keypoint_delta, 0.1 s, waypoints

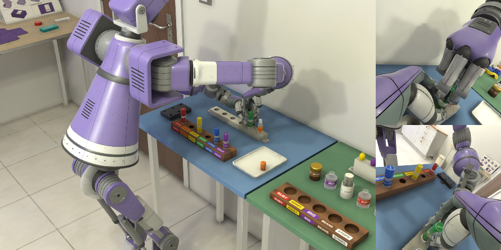R 223 958 1694, 1 100 -1, -85 1 52, 11, tips 13 34 124, 24 60 125, 6 61 124, -10 43 55. L 222 999 1700, 24 53 -81, -96 0 -29, 14, tips 15 -30 124, 23 -59 126, 6 -60 125, -10 -42 56. Base. Camera 1868, -2 51 86, 100 3 0

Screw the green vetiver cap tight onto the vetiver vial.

R500500499486500503512500500t504522491i498488496m499491496r500500500 L500501501513497502486497494t502488497i499505498m500506498r500498499 B499500500
